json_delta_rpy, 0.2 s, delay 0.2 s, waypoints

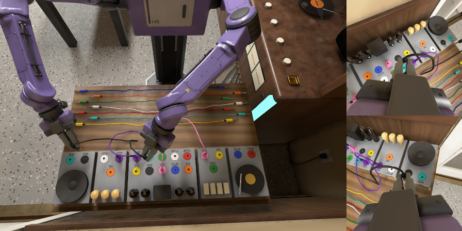R 642 -363 143, 62 28 -73, 42 -91 1, 12. L 694 -86 184, 48 -41 -78, -64 -76 0, 12. Base. Camera 798 -12 802, -37 2 -93, 3 100 2

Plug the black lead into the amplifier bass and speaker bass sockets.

{"right": {"position": {"x": 28.3, "y": 1.2, "z": -22.2}, "rotation": {"roll": 1.2, "pitch": -1.0, "yaw": -1.1}, "grip": 0.00}, "left": {"position": {"x": 29.5, "y": -0.5, "z": -54.2}, "rotation": {"roll": -0.4, "pitch": -1.0, "yaw": 4.1}, "grip": 0.00}}
